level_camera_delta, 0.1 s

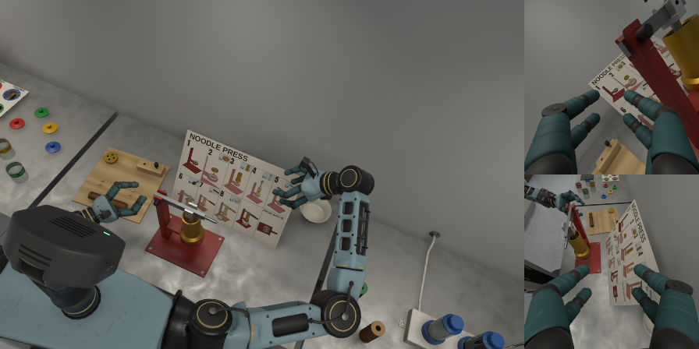R 185 901 573, -63 71 32, 46 0 89, 58, tips 19 -37 131, 19 37 131, -19 38 131, -19 -37 131. L -248 1057 615, 79 -4 62, 48 65 -58, 31, tips 19 24 131, 19 -24 131, -19 -24 131, -19 24 131. Base. Camera 1281, 11 82 56, 99 -13 0

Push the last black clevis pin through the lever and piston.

R500500500500500500501t500499500i500500500m500500500r500500500 L491524568475485496499m500500500r500500500 B500500500
